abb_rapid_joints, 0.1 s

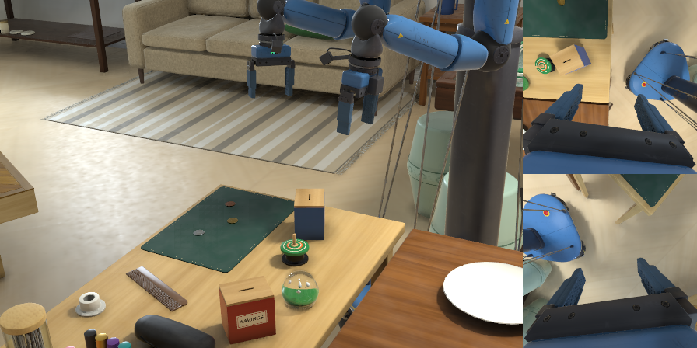R joints 2 -2 113 5 -105 99, 443 -210 196, 10 8 -99, 98 -16 9, 94. L joints -9 -3 118 2 -108 123, 425 154 217, 11 -4 -99, -91 -40 -8, 94. Torso joints 800. Base. Camera 1267 1331 768, -41 -81 -42, -88 47 -5
T_ROB_R: MoveAbsJ [1.8,-1.8,112.7,4.9,-104.8,98.6], vmax, fine, tool0;
T_ROB_R: g_MoveTo 94.0;
T_ROB_L: MoveAbsJ [-9.0,-3.2,118.1,1.7,-107.9,123.2], vmax, fine, tool0;
T_ROB_L: g_MoveTo 94.0;
Set_torso [800.3];
Set_base [0.0,0.0,0.0];

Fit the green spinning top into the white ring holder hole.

T_ROB_R: MoveAbsJ [1.4,-2.0,113.0,4.7,-104.8,99.0], vmax, fine, tool0;
T_ROB_L: MoveAbsJ [-8.5,-3.6,118.4,1.8,-107.8,122.9], vmax, fine, tool0;
Set_base [17.8,-35.9,-4.9];
